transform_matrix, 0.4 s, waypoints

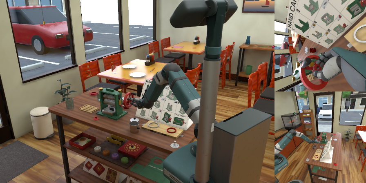R 807 -112 187, 96 26 6, 21 -59 -78, 21, tips 15 29 124, 24 65 125, 7 65 124. Base. Camera -526 798 878, 75 -55 -36, -59 -80 -2
matrix: 0.164 0.205 0.965 0.807 -0.769 -0.587 0.256 -0.112 0.618 -0.784 0.061 0.187; gripper: 0.021; thumb: 0.015 0.029 0.124; index: 0.024 0.065 0.125; middle: 0.007 0.065 0.124
base: 0.000 0.000 0.000

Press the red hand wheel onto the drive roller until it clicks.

matrix: 0.171 0.180 0.969 0.819 -0.745 -0.620 0.247 -0.138 0.645 -0.764 0.028 0.097; gripper: 0.006; thumb: 0.019 0.051 0.116; index: 0.022 0.050 0.120; middle: 0.006 0.056 0.121
